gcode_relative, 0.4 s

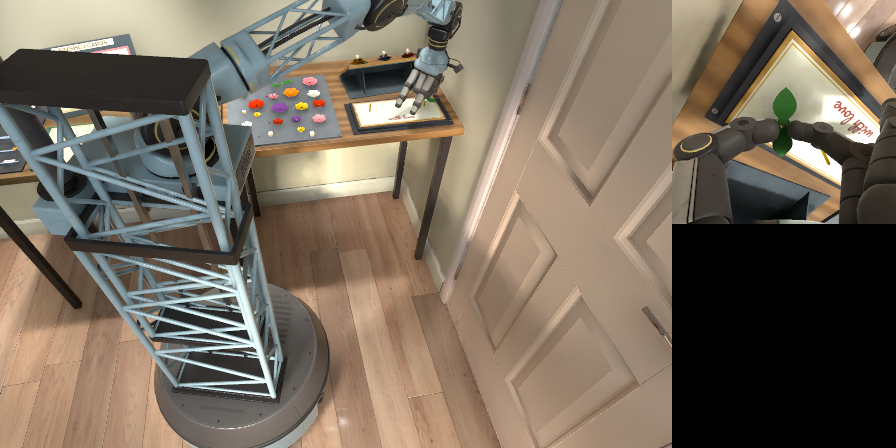R 722 -565 850, -7 6 -100, -80 60 9, 8, tips 0 -18 158, 30 114 166, 0 14 161, -30 114 166. Camera -615 -398 1691, 65 7 -75, 11 -99 0

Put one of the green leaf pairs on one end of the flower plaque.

G91 G1 X0.0 Y-0.3 Z-18.8 A0.0 B0.0 C0.0 S0.0
